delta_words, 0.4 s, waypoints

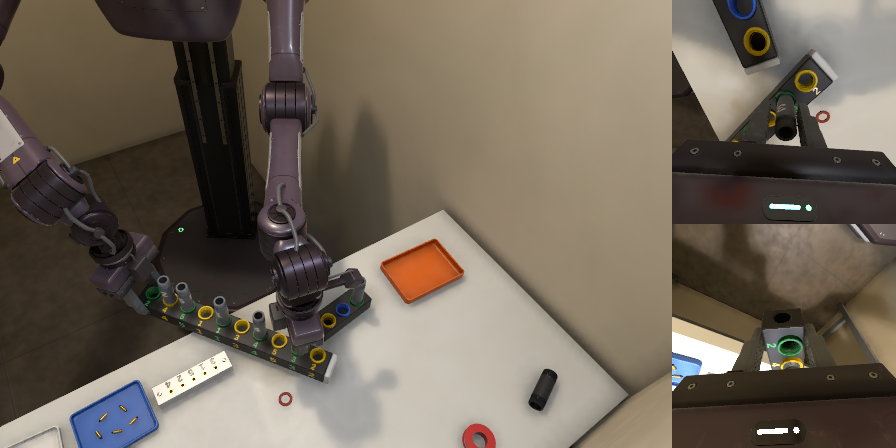R -300 789 458, 23 97 -9, 34 0 94, 45. L -13 745 362, 0 100 1, 30 1 -95, 30. Camera 820, 5 77 64, 100 -7 0

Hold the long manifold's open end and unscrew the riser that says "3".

R right 0 close 10 L right 1 cw 54
